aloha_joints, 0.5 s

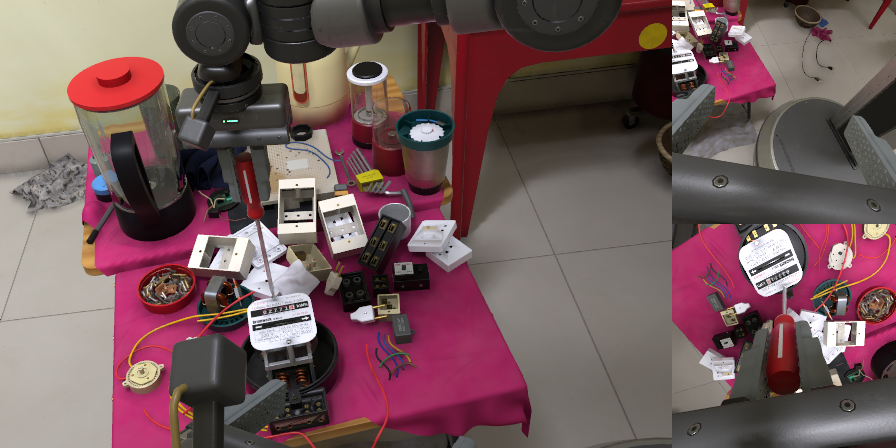R joints 9 4 18 79 -15 -89 93, 455 -374 289, 0 0 -100, 99 -12 0, 20. L joints 59 28 -103 84 -37 33 -154, 369 45 428, -45 -74 -49, -87 50 5, 110. Torso joints 773. Camera 371 296 808, -1 -75 -66, -99 8 -9
[1.030, 0.490, -1.795, 1.473, -0.647, 0.568, -2.680, 1.00, 0.159, 0.062, 0.323, 1.377, -0.259, -1.546, 1.624, 0.18, 0.773]

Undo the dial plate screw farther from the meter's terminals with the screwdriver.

[1.030, 0.490, -1.795, 1.472, -0.647, 0.568, -2.681, 1.00, 0.188, 0.129, 0.382, 1.311, -0.870, -1.507, 0.997, 0.00, 0.773]
